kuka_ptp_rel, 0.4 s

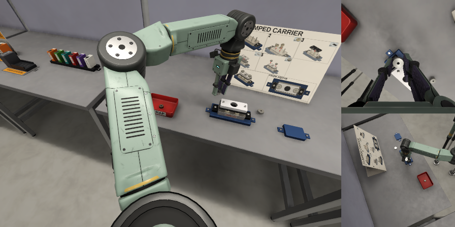R joints -17 114 91 86 66 91 -92, 711 -262 104, 0 1 -100, 40 -92 0, 26. Torso joints 618. Camera 235 -8 497, 68 -7 -73, -11 -99 0

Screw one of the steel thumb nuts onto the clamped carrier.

PTP_REL {A1 -0.03, A2 -2.73, A3 -3.99, A4 4.69, A5 2.48, A6 1.69, A7 -50.29}
GRIP(0.0)
